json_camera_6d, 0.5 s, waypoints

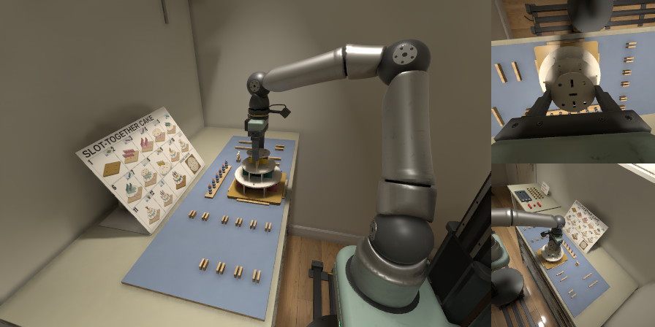R 44 -39 789, 1 90 43, -26 41 -87, 81. Base. Camera 518, -3 -86 -50
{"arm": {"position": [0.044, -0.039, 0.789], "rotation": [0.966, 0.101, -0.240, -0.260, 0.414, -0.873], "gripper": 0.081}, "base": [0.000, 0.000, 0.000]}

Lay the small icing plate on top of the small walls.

{"arm": {"position": [0.043, -0.031, 0.787], "rotation": [0.966, 0.101, -0.240, -0.260, 0.413, -0.873], "gripper": 0.076}, "base": [0.000, 0.001, 0.000]}
